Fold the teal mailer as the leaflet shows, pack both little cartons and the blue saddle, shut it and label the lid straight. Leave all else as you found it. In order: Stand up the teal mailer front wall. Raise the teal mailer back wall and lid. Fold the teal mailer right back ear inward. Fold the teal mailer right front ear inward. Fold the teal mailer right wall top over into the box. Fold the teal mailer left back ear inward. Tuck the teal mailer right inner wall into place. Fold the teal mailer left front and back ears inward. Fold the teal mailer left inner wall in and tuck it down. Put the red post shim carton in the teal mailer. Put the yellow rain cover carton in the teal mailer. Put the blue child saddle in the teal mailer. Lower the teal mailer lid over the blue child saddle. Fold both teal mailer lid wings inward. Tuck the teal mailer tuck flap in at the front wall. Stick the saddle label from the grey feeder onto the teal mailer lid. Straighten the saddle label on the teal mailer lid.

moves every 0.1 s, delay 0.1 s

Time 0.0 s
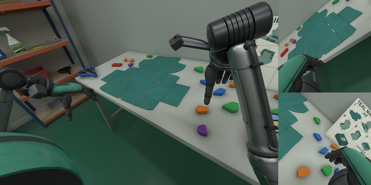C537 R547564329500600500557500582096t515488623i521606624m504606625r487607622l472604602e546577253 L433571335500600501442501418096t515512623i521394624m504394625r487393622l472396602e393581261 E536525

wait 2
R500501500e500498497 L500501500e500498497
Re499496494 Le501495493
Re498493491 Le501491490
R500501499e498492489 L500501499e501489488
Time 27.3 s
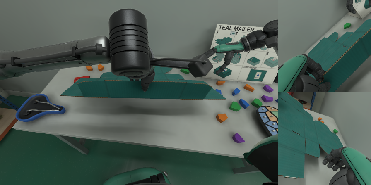C551 R586589363478596481413490549062t518510625i521588625m504586625r488586622l472588609e610561283 L507569314500600502480502402000t516455622i520443625m505445624r488448622l472446609e417539286 E487544

Rt541567463i505544477m500550486r497539490l493520490
Rt502569455m501544477r496541483l490525483 Lt502470483r500503498
Rt487546468i502513489m501521486r497528484l492521483
Rt485522484i501508492m500510492r499514490
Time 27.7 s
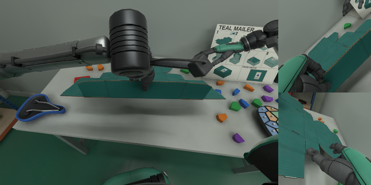C551 R586589363478596481413490549043t573581590i526636605m504641613r484626613l465609599e610561283 L507569314500600502480502402000t516456622i520443625m505445624r488448622l472446609e417539286 E487544

Rt492507495m500505495r499509492l498506494
R500501500t495503499m500504496r499507493l499503496
R497517503
R494537507
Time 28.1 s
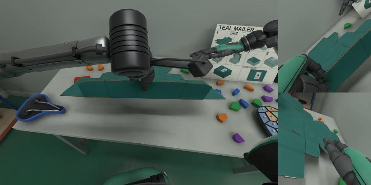C551 R586589363478596481413490549030t557603574i527643597m504652603r482643599l460622586e610561283 L507569314500600502480502402000t516456622i520443625m505445624r487448621l472446609e417539286 E487544

R491551510
R490553512t501500500
R490552511
R491551510500500500500t499500500
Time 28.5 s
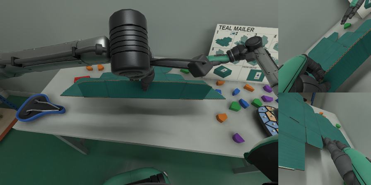C551 R583608367478596481413490549030t556604574i527643597m504653602r482645597l460623585e605567286 L507569314500600502480502402000t516456622i520443625m505445624r487448621l472446609e417539286 E487544

R491547508t497501500 Li500524488m500509495r501503499
R490542506t496501500
R484529507t499500500
R476516510
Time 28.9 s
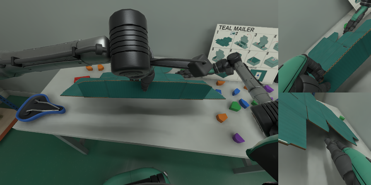C551 R579628370478595480413490549029t554605574i527643597m504653602r482645597l460623585e596571291 L507569314500600502480502402000t516456622i520443625m505445624r488448622l472446609e417539286 E487544

R470506512
R468501513
R472499512
R478499509 L500500499
